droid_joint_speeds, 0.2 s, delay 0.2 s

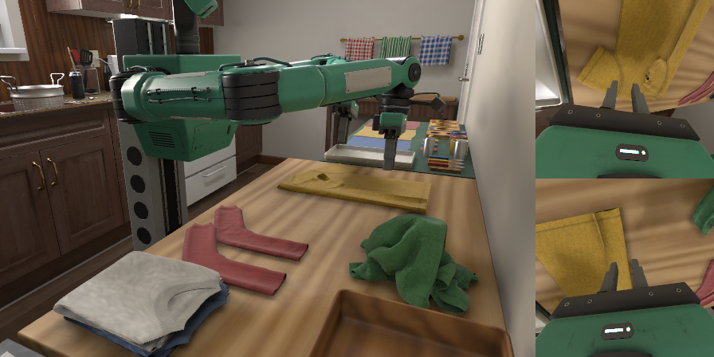R joints 95 18 -88 76 -90 99 -122, 671 -72 106, 0 -11 -99, 0 -99 11, 26. L joints 100 53 -95 118 106 -70 64, 501 154 106, 0 -37 -93, 1 -93 37, 26. Torso joints 496. Base. Camera 775 -951 352, -41 86 -32, 90 43 -1

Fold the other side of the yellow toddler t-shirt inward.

[-0.02, 0.21, 0.08, 0.67, 0.10, 0.00, 0.47, 0.77, 0.05, -0.17, 0.00, -0.40, 0.00, -0.30, -0.21, 0.77, 0.000, 0.000, 0.000, 0.00]
